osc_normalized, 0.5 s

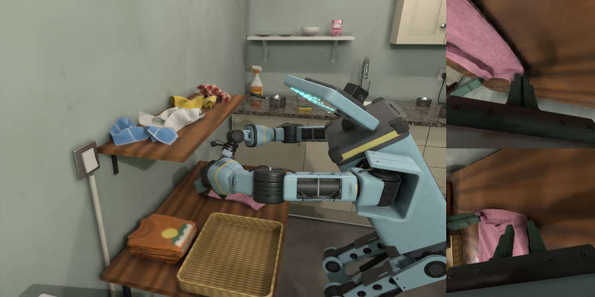R 693 -108 830, 29 59 -75, 29 -81 -52, 25. L 696 50 827, 30 -58 -76, 73 65 -21, 2. Base. Camera 321 1162 1491, 24 -90 -37, -97 -26 -1

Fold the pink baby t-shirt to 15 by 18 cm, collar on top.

[-0.132, -0.167, 0.207, -0.015, 0.052, 0.030, 0.35, 0.000, 0.000, 0.000, 0.000, 0.000, 0.000, 1.00, 0.000, 0.000, 0.000]
